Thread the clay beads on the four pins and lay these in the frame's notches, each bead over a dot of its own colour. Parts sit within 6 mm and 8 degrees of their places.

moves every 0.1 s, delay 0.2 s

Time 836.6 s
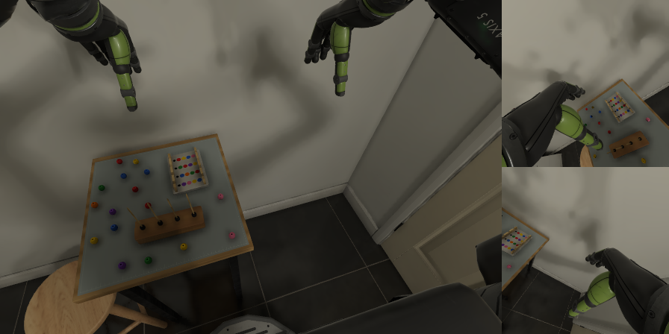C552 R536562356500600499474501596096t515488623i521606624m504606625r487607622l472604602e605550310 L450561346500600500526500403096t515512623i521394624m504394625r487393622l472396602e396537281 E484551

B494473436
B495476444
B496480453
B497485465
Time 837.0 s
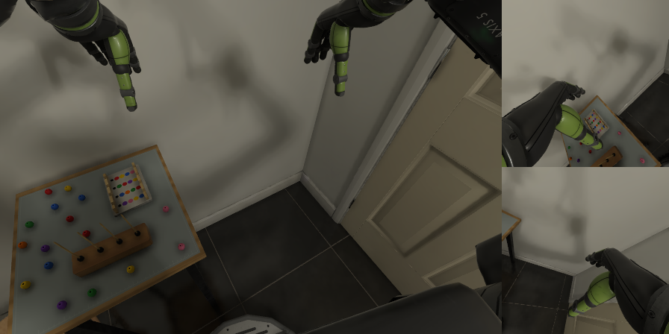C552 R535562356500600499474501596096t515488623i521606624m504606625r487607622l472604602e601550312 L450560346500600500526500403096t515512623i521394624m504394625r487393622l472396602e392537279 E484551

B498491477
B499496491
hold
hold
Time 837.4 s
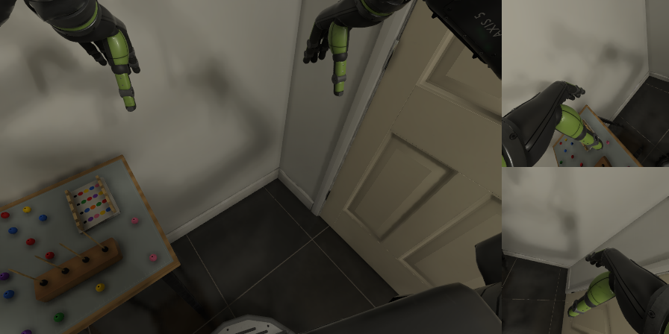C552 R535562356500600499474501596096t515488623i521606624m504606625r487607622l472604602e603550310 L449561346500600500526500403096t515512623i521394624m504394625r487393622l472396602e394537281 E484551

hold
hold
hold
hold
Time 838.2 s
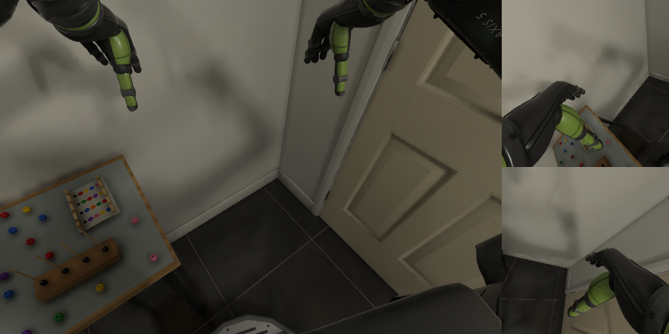C552 R536562356500600499474501596096t515488623i521606624m504606625r487607622l472604602e605550310 L450561346500600500526500403096t515512623i521394624m504394625r487393622l472396602e396537282 E484551

E539497
E572495
E604492
E629490
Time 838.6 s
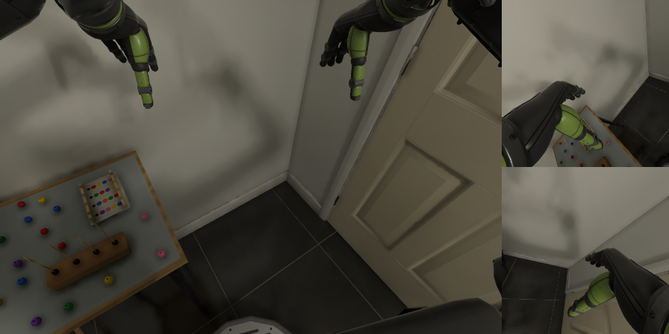C551 R552562350500600499487501599096t515488623i521606624m504606625r487607622l472604602e614551295 L466561352500600500513500401096t515512623i521394624m504394625r487393622l472396602e403538295 E492550

E643489
E646489
E636490
E615492
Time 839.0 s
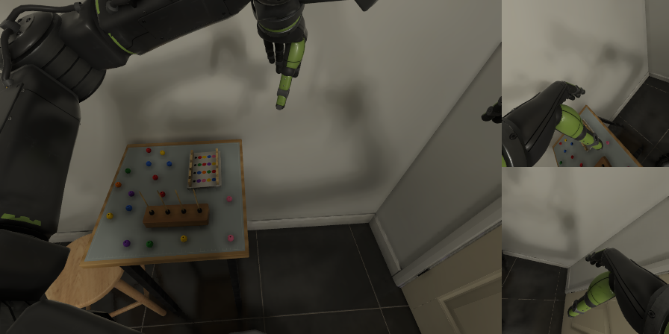C548 R608563301500600499544501590096t515488623i521606624m504606625r487607622l472604602e630551221 L538562351500600500456500410096t515512623i521394624m504394625r487393622l472396602e454538338 E526547

E584494
E549497
hold
hold
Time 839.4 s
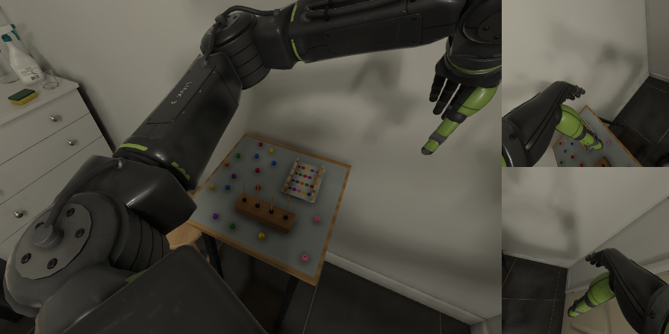C547 R627563251499600499577501564096t515488623i521606624m504606625r487607622l472604602e614552169 L583562325500600500423500436096t515512623i521394624m504394625r487393622l472396602e501539347 E550546

hold
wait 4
Li499500500m500508500r500502501
Li497500500m500530494r500525500l501510505
Li495500500m501553474r501555484l504540505
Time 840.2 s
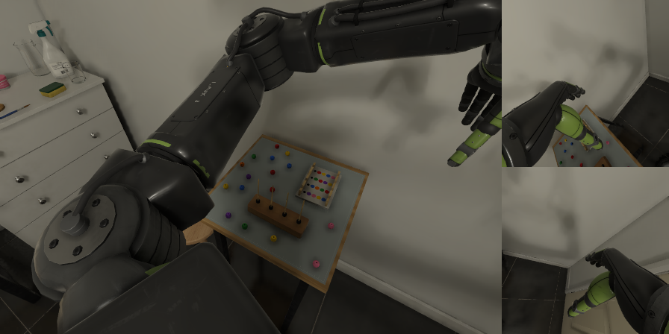C547 R628563247499600499579501562096t515488623i521606624m504606625r487607622l472604602e612552166 L586562322500600500421500439096t515512623i521394624m504394625r487393622l472396602e505539347 E551546

Li495500500m502551454r502559458l507562483
Lm502529458r502537446l506551456
Lm501509476r501512463l503523457
Lm500501492r501501485l500502474
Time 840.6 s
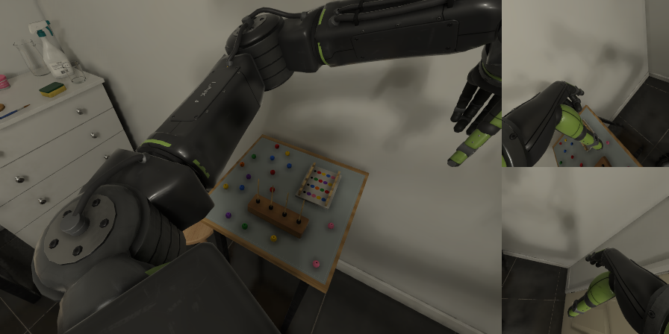C547 R628563247499600499579501562096t515488623i521606624m504606625r487607622l472604602e612552166 L585562322500600500421500439073t515512623i516395624m505453589r489456593l477451597e505539347 E551546

Lr500499497l500500494
Lm500500499r500500498l501500498
Lr500500499l501500498
Ll501500498
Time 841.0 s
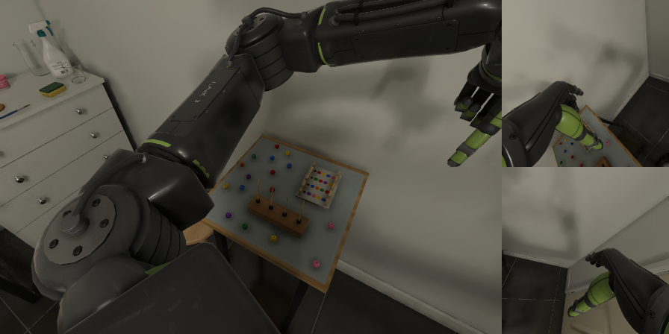C547 R628563247499600499579501562096t515488623i521606624m504606625r487607622l472604602e612552166 L586562322500600500421500439072t515512623i515395624m506456575r490460566l479462561e505539347 E551546

L498500500499500500500l500500499
L497501499498501500500l500499499
L496501499496501499500e498508503
L495502499494502499500e497512504
L494503499493502499500e497514504
L493503499492502499500e495516505
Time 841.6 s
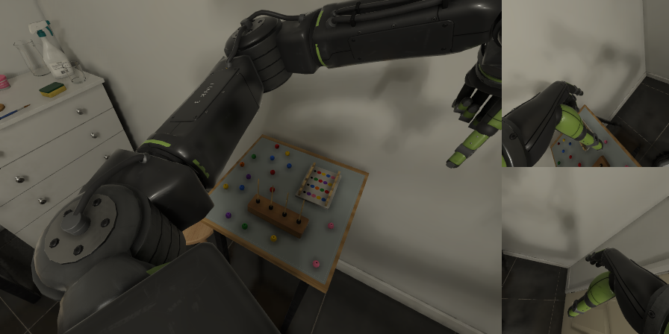C547 R628563247499600499579501562096t515488623i521606624m504606625r487607622l472604602e612552166 L585563322501600496420498440072t515512623i515395624m506456575r490460566l479461560e503542349 E551546

L492503500491503499500e495519505
L491504501490503498500e492522506
L489504502488503497500e490525506
L487503504488503497500e487526507
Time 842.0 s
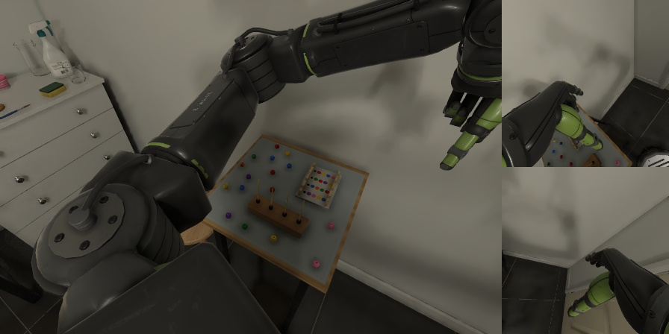C547 R628563247499600499579501562096t515488623i521606624m504606625r487607622l472604602e612552166 L583564321501599485418493443072t515512623i515395624m506456575r490460566l479461559e502547350 E551546

L486503506487502497500e486527505
L484503509487502496500e482528505
L482503511487502495500e479531504
L479503513487501495500e479532502
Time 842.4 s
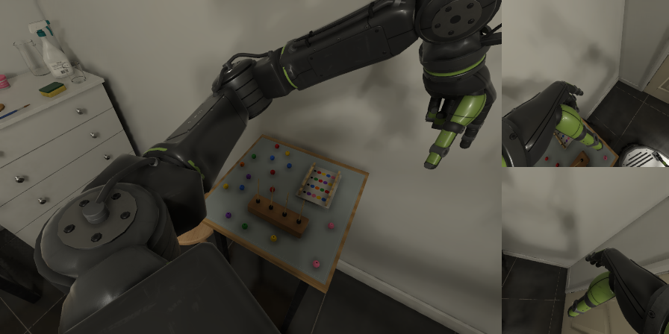C547 R628563247499600499579501562096t515488623i521606624m504606625r487607622l472604602e612552165 L578566322504594467416486448072t515512623i515395624m506456575r490460566l479461559e496559353 E551546

L476502516488500494500e475529501
L473503518489499493500e471528500
L471502520490498493500e469527498
L468502521491497493500e468525496
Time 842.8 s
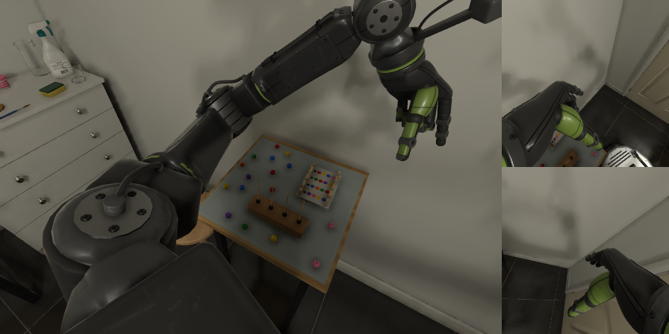C547 R628563247499600499579501562096t515488623i521606624m504606625r487607622l472604602e612552165 L570567327511586450414483453072t515512623i515395624m506456575r490460566l479461559e486572354 E551546

L466501522492497493500e466522495
L463501522494497493500e464519493
L461499521496496494500e463515492
L459498520498496494500e462511491
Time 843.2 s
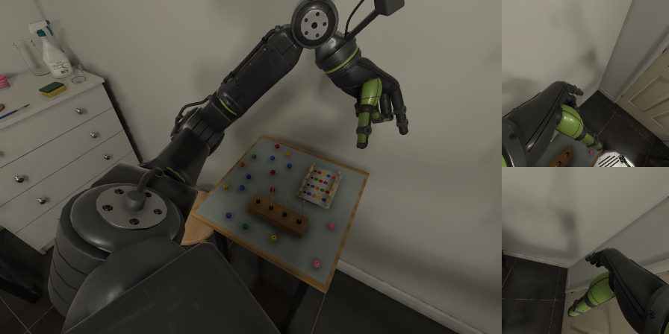C547 R628563247499600499579501562096t515488623i521606624m504606625r487607622l472604602e612552165 L556568338524575438414487451072t515512623i515395624m506456575r490460566l479461559e467585352 E551546

L459497517500496495500e462508490
L459495514502496495500
L461494511504496496500
L463495509505496498500e467497489
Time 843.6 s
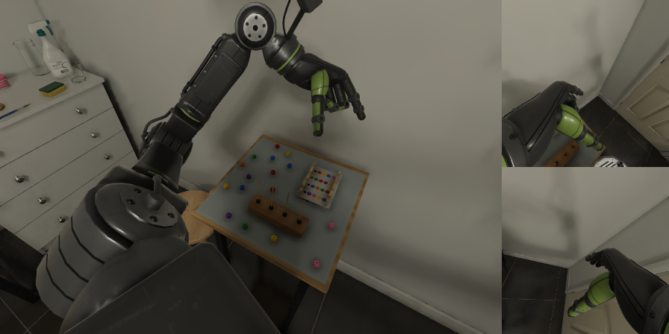C547 R628563247499600499579501562096t515488623i521606624m504606625r487607622l472604602e612552165 L538568346534571439417493445072t515512623i515395624m506456575r490460566l479461559e450589347 E551546

L466497505506496500500e468495489
L470500503506496501500e472496488
L473504502506496503500e476497488
L474506501506495504500e478499487
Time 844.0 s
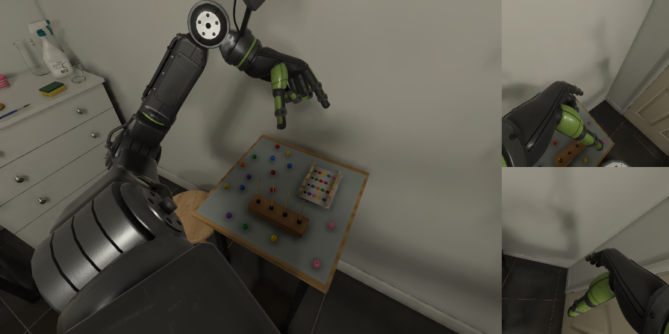C547 R628563247499600499579501562096t515488623i521606624m504606625r487607622l472604602e612552165 L523566351540574447420500440072t515512623i515395624m506456575r490460566l479461559e436588342 E551546

L476508501505495505500e479498487
L476508501505495506500e479497487
L477508500506494506500e481496487
L478507500506494507500e482496488
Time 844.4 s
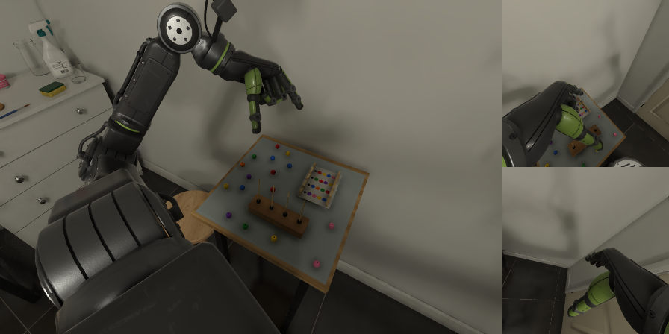C547 R628563247499600499579501562096t515488623i521606624m504606625r487607622l472604602e613552166 L512570352540581456425501434072t515512623i515395624m506456575r490460566l479461559e427588336 E551546

L478506499506495507500e483494488
L479505499506496507500e483493488
L480504499506496507500e485492489
L482503498506496507500e486492490
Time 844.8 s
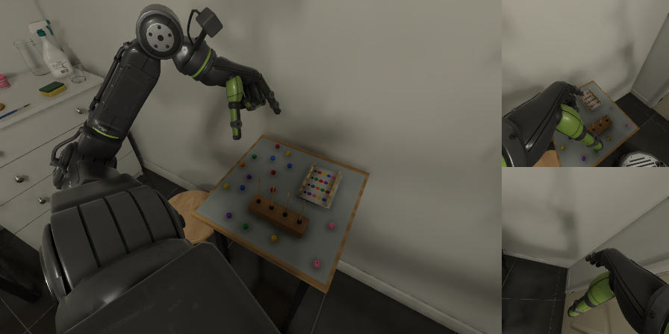C547 R628563247499600499579501562096t515488623i521606624m504606625r487607622l472604602e613552166 L502574353535588467431500428072t515512623i515395624m506456575r490460566l479461559e419586331 E551546

L483502498506496507500e488491491
L484502498505497507500e488491491
L486501498505497507500e490490493
L488500498505497506500e492491494
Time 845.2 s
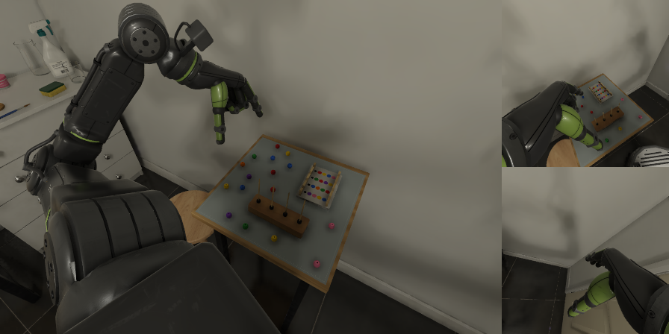C547 R628563247499600499579501562096t515488623i521606624m504606625r487607622l472604602e613552166 L495576353528593476435500424072t515512623i515395624m506456575r490460566l479461559e414584327 E551546

L489499498504498505500e492492494
L490499498504498505500e494492495
L491499498503498505500e494493496
L493499498503499504500e495493496
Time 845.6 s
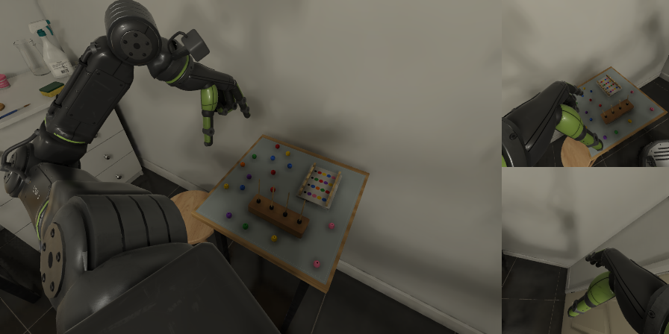C547 R628563247499600499579501562096t515488623i521606624m504606625r487607622l472604602e613552166 L489576353520597484438500421072t515512623i515395624m506456575r490460566l479461559e410580324 E551546

L495499499503500503500e496495497
L496499499502499503500e498496499
L497499499e498497499
L498498499501500501500
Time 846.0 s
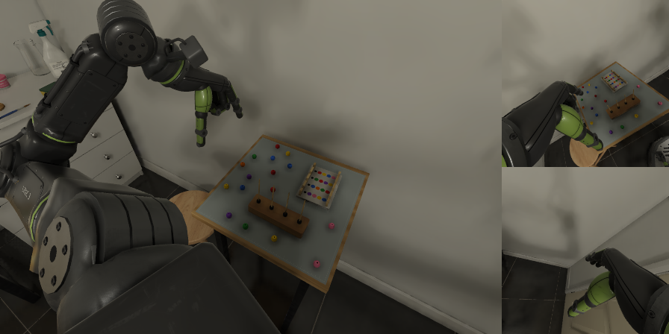C547 R628563247499600499579501562096t515488623i521606624m504606625r487607622l472604602e613552166 L486576353514598490440500420072t515512623i515395624m506456575r490460566l479461559e408577323 E551546

hold
hold
hold
hold
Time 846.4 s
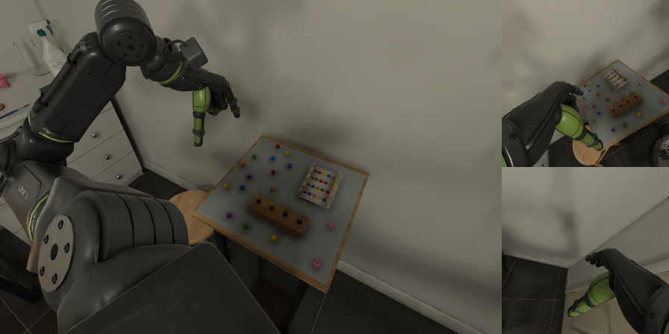C547 R628563247499600499579501562096t515488623i521606624m504606625r487607622l472604602e613552166 L485576353512599491440500420072t515512623i515395624m506456575r490460566l479461559e408577322 E551546

hold
L500498498
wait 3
L500503499t500498501i500504501
L500510499t500488502i500517502
L500526500t500488501i500517501
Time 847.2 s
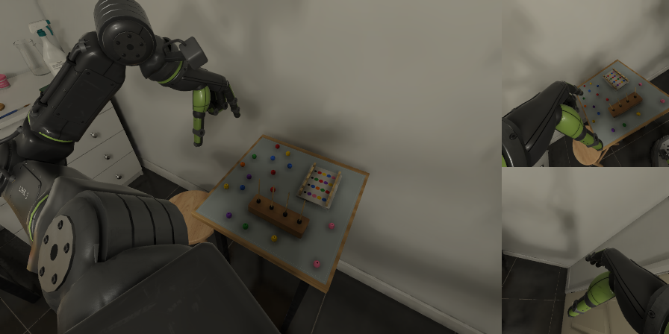C547 R628563247499600499579501562096t515488623i521606624m504606625r487607622l472604602e613552166 L485576353512599491440500420072t515512623i515395624m506456575r490460566l479461559e407577322 E551546

L500541500t500487500i500513500e495524477
L500549499i500511500e495528472
L500551499i500513500
L499553500t500496498i500507500e498526468
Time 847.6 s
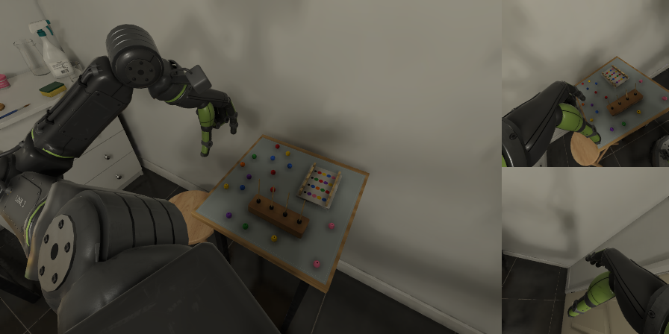C547 R628563247499600499579501562096t515488623i521606624m504606625r487607622l472604602e613552166 L485587353512599491440500420051t515500626i515413625m506456575r490460566l479461559e406582316 E551546

L500553500t500489500i500505500e503529469
L501552500t500487500
L501553500t500496500i500505499
L500553499t501487499i502517497m500500498r500500498l500500498
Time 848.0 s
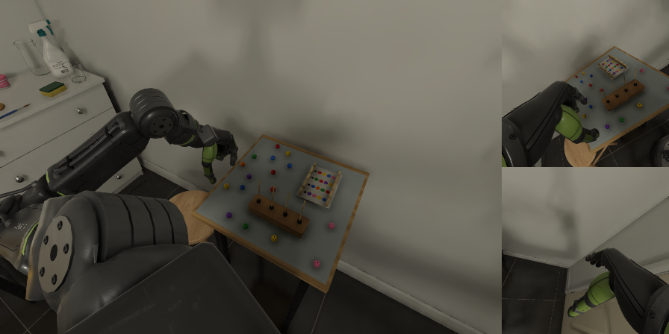C547 R628563247500600499579501562096t515488623i521606624m504606625r487607622l472604602e613552166 L485610354512599490440500420037t515492624i515423625m506456574r490460566l479461559e405594303 E551546

L499553499t500497500i500500501m501500500r500500499l500501500
L499552500t500499500i500498501m500500501r500500501l500500501
L500549500t499502500i499492501m500500501r500500501
L500540500
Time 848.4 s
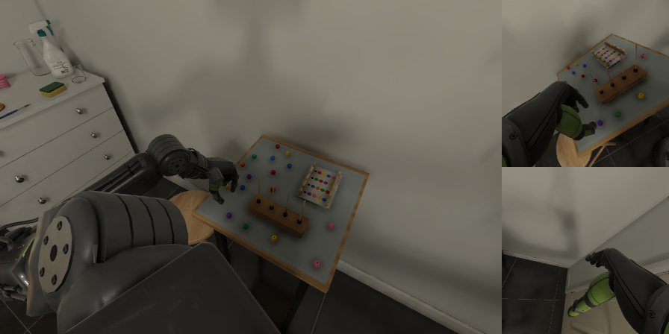C547 R628563247499600499579501562096t515488623i521606624m504606625r487607622l472604602e613552166 L485634354512599490440500420019t516479624i516434624m506457573r490460565l479461559e406601293 E551546

L500529500
L500515500
hold
hold
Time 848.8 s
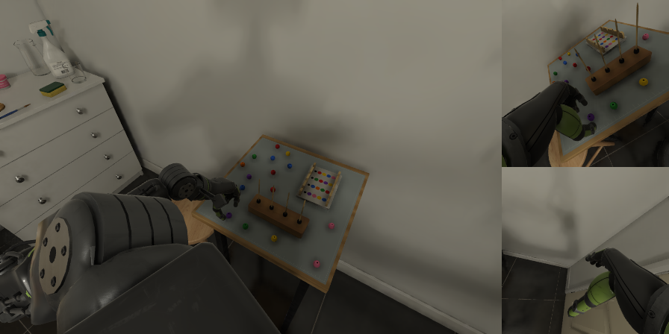C547 R628563247499600499579501562096t515488623i521606624m504606625r487607622l472604602e613552166 L486653354512599490440500420025t515481624i515426625m506457574r490460566l479461560e409606287 E551546

hold
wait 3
L499499501
hold
L500499500
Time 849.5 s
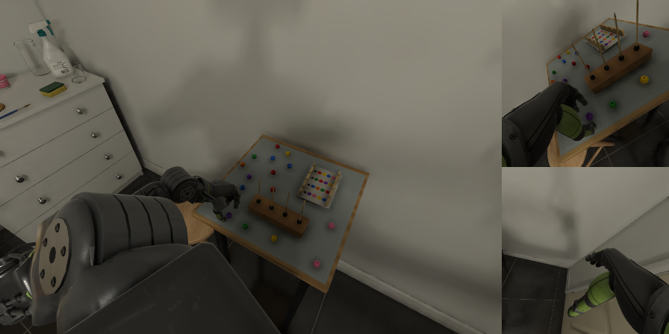C547 R628563247499600499579501562096t515488623i521606624m504606625r487607622l472604602e613552166 L486654354512599491440500420025t515481624i515426625m506457574r490460566l479461560e409606288 E551546

hold
L500500500t500494500i500506500
L498505501t500488500i500512500
L497510502i500512500
L498511502t500491500i500505500
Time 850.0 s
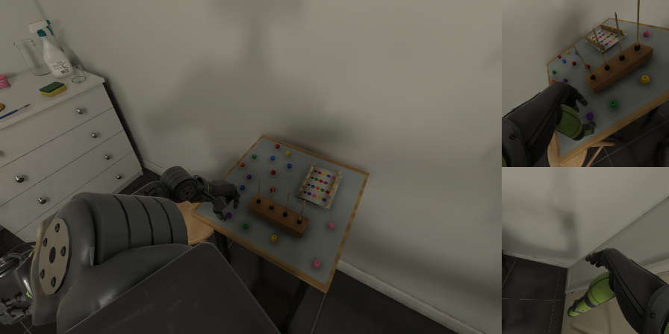C547 R628563247499600499579501562096t515488623i521606624m504606625r487607622l472604602e613552166 L485654354512599491440500420021t515478624i515429625m506457574r490460566l479461560e409606288 E551546

L499508501t500498500i500504500
L499504500t500498500
L500501500t500501500i500503499
Lt501495499i501507498m500500499r500500499l500500498
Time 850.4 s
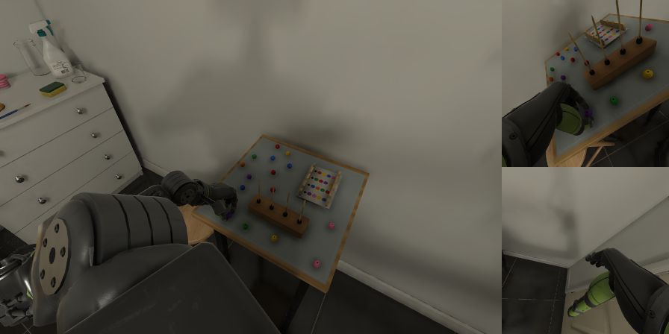C547 R628563247499600499579501562096t515488623i521606624m504606625r487607622l472604602e613552166 L485658355512599491440500420007t515469624i515438626m506457574r490460566l479461560e410607287 E551546

Lt501491498i502510497m500500497r500500497l501500497
Lt501489497i502510497
Lt501489497m500500497r500500497l501499497
Lt501488497i501509497m500500497r500500497
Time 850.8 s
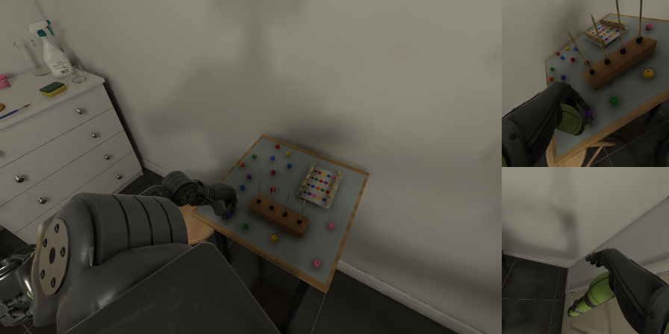C547 R628563247499600499579501562096t515488623i521606624m504606625r487607622l472604602e613552166 L485658355512599491440500420005t515468624i516441625m506457572r490460564l479461558e410607287 E551546

Lt501489497m500500497r500500497l500500498
L500499500m500500497r500500497l500500498
L500492500
L500482500m500500497r500499497l500499498
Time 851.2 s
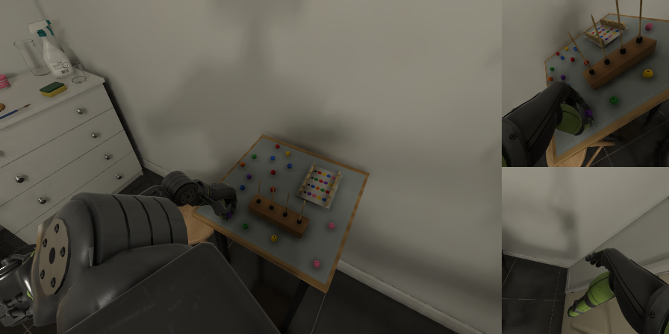C547 R628563247499600499579501562096t515488623i521606624m504606625r487607622l472604602e613552166 L485658355512599491440500420005t515468624i516441625m506456569r490460561l479460555e410607287 E551546

L502471501t501493498i501506498m500500497l500499498
L505463502t501496499i500503499
L511459504m500499499r500498500
L516458507m500500501r500499501l500500501
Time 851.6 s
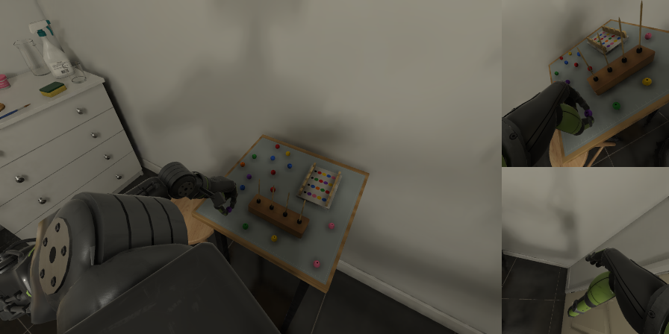C547 R628563247499600499579501562096t515488623i521606624m504606625r487607622l472604602e613552166 L485649355512599491440500420005t515468624i516440625m507456565r490459558l478459552e409605289 E551546

L521460510
L525464511
L527468512
L527472512
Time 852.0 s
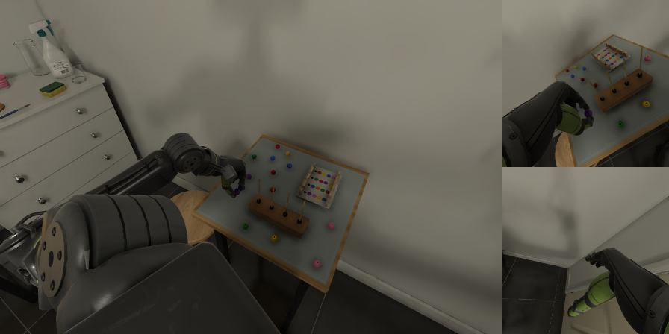C547 R628563247499600499579501562096t515488623i521606624m504606625r487607622l472604602e613552166 L495630359512599491441500420005t515468624i516439625m507456566r490458559l478459553e411602305 E551546

L523480511
L517488508
L509494503
L502498500500500499500
